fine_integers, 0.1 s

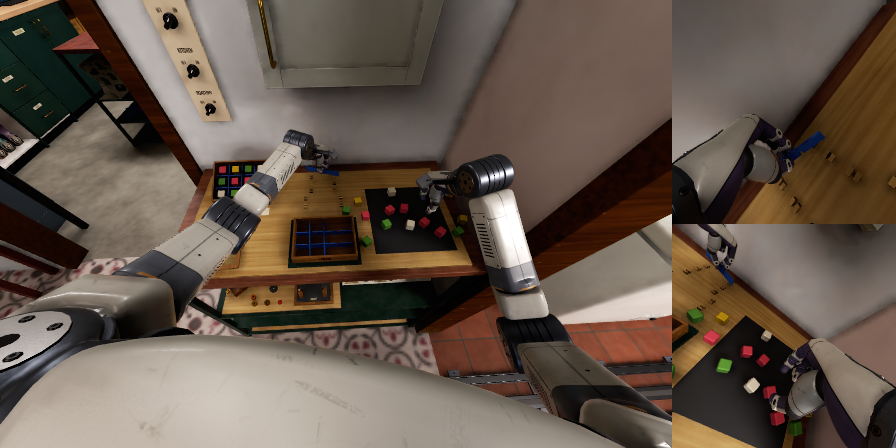R 588 -155 154, 0 0 -100, 97 24 0, 21, tips 15 21 124, 16 72 125, 6 44 75, -10 40 66, -21 39 59. L 778 201 55, 8 -2 -100, -99 15 -8, 0, tips 15 -39 124, 24 -53 125, 7 -52 126, -9 -40 59, -21 -40 54. Base. Camera 121 14 643, 57 11 -81, 20 -98 0
58776,-15541,15376,19357,24741,-27,2114,1517,2145,12448,1558,7158,12541,605,4360,7457,-1002,4009,6638,-2097,3900,5924,77818,20138,5527,-20207,23410,-955,0,1491,-3912,12415,2376,-5346,12502,694,-5225,12550,-949,-4010,5909,-2115,-3968,5377,0,0,0

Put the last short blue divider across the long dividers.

58763,-15511,15374,19356,24738,-28,2102,1515,2154,12449,1549,7141,12540,601,4373,7481,-1018,4038,6615,-2063,3898,5913,75832,19357,8012,-19270,24217,-982,0,1575,-4873,12098,2281,-4980,12398,571,-4735,12334,-954,-4065,5728,-2095,-4014,5270,0,4,1
